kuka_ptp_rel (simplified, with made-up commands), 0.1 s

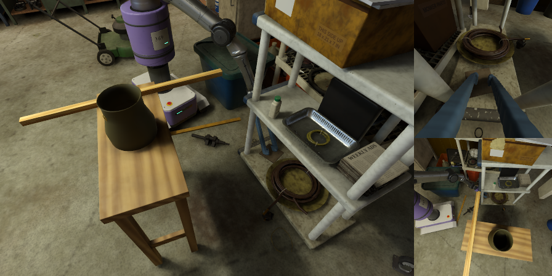R joints -26 113 41 77 -26 -42, 949 251 83, 62 -17 -76, -27 -96 0, 42. Torso joints 10. Camera 1433 -682 1351, -52 40 -76, 65 76 -4

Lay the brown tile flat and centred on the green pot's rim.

PTP_REL {A1 -0.27, A2 0.44, A3 -1.35, A4 3.25, A5 -0.61, A6 -2.21}
